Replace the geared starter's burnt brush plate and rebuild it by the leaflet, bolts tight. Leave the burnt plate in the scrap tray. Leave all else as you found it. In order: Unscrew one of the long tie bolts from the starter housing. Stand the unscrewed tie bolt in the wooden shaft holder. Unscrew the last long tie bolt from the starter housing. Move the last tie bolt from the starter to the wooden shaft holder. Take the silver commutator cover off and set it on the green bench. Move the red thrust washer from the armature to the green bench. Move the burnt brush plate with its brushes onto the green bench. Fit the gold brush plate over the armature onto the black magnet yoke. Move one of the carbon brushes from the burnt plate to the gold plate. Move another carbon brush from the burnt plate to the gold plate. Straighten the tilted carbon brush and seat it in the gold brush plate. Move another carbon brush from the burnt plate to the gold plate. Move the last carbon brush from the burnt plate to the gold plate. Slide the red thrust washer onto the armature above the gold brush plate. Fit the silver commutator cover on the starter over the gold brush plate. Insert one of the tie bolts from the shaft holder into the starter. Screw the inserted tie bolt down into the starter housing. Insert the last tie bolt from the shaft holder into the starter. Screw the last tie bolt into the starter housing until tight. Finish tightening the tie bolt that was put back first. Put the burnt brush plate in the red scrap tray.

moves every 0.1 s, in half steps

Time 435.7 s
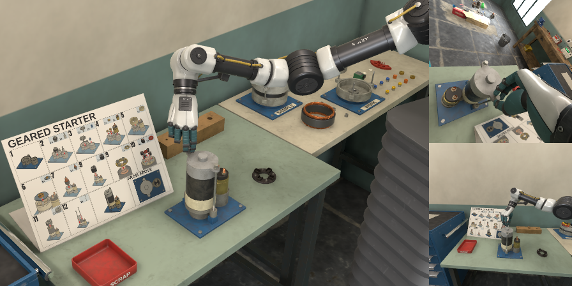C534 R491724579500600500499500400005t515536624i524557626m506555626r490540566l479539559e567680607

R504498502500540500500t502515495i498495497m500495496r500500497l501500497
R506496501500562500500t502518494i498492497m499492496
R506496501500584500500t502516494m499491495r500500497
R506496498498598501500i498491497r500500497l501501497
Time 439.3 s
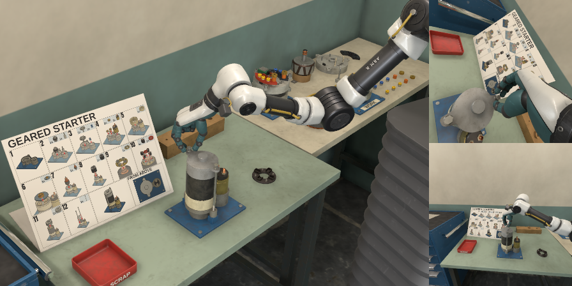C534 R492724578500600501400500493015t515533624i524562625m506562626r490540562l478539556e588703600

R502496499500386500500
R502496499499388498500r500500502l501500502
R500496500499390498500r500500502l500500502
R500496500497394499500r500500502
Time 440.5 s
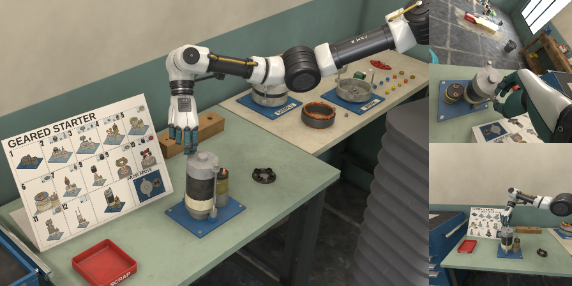C534 R491724578500600500514500401016t514532624i524562625m506562626r490540566l478539559e564676603

hold
hold
hold
R503496498500502500500t501504500i500495500m501494499
R504496499
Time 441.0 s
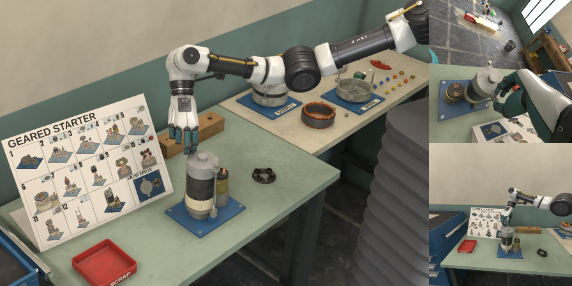C534 R491725578500600500513500401014t515532624i524561625m506561626r490540566l478539559e564676603

R506496501499504498500i500495500
R506496501500506500500t500503500i500495500m500495500
R504494499500512500500t500503500i500495500
R503496501500520500500t500501500i500500499m499500500
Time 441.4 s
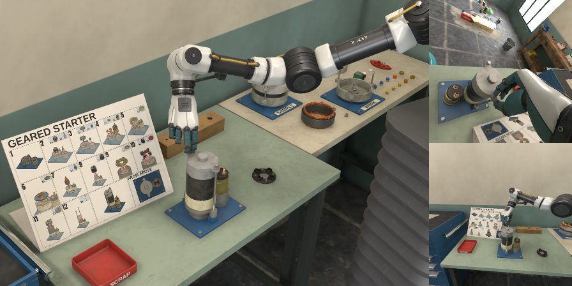C534 R491724578500600500509500400005t515535624i524556626m507555626r490540566l478539559e565678605

R504496502500530500500t501505498i499497498m499498498
R504496502500540500500t501512496i498494497m499496497r500500497l500500498
R506496501500562500500t501510497l501500497
R506496501500586500500m500495498
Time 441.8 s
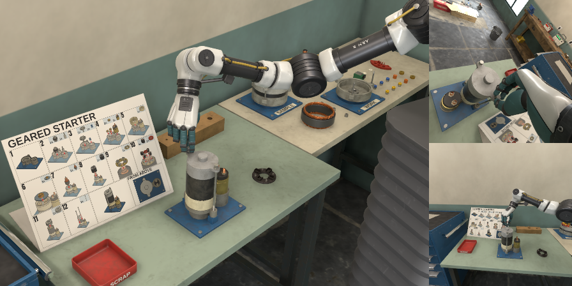C534 R491725579501600500479500402003t515538623i524556625m506555625r490540564l479539558e571686612

R506496498501598502500t501509497i498492498m500494498r500500497l501501498
R506496498500602500500t502510496i498491497m500493497l501501498
R505496497500606500500t502512495m500492496r500500497l500500498
R505496497500612500500i497490496r500500497l500500498
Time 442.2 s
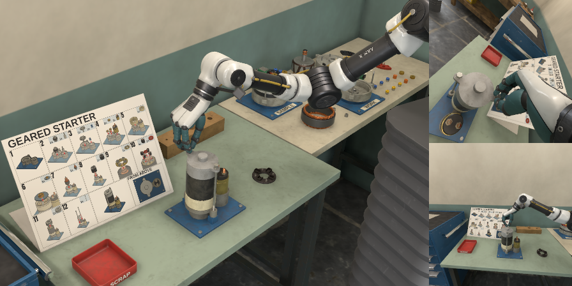C534 R492725579501600500421501439002t515539623i525555625m506555625r491540561l479540555e584698615

R504494495500614500500t502513496m500492496l500500498
R504494495500614500500r499501497l500501498
R504494495502616499500l500501498
R504494495502614499500
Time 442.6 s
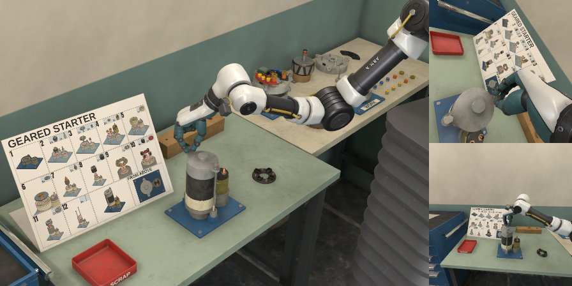C534 R492725578500600499401500514002t515539624i524556625m506555625r490541557l479541552e589704598

R504494495502614499500
R501494494502614499500t501514495i497489496m499491496r500501499l500501499
R501494494502614499500
R501494494502608499500
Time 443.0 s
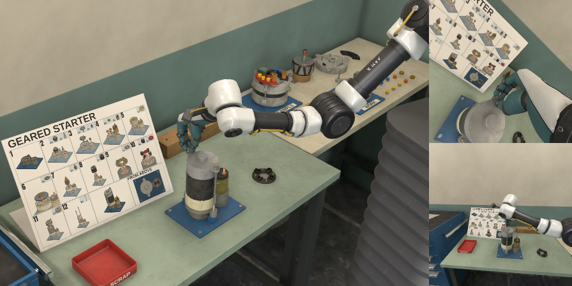C534 R492725578500600500440500580001t515539624i524555625m506554625r490542556l478542551e582696580

R502494496502598499500
R502494496499580498500
R502492496499556498500
hold
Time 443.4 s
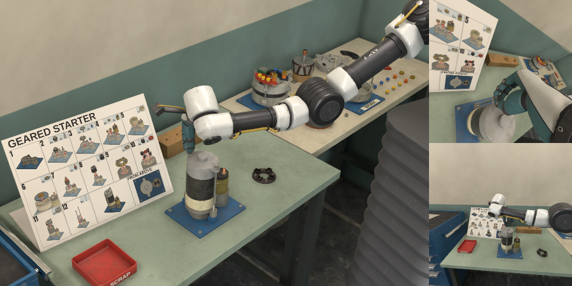C534 R491725578500600500494500600001t515539624i524555625m506554625r490542556l478542551e572681572

R503494498500508500500
hold
hold
hold
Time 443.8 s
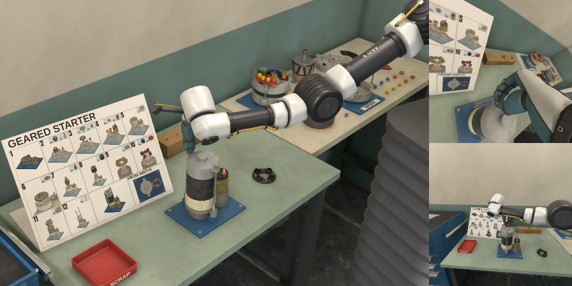C534 R491725578500600500497500600001t514539624i524555625m506554625r490542556l478542551e571679571

hold
R503494498500498500500t501507498i499495499m500496498r500501500
R503494498500494500500t500501500i500499500m500499500r500500499
R504494499500488500500t500498500i500502500m500502500r500499500
R503494501500480500500t500496500i500504499m500504500r500499500
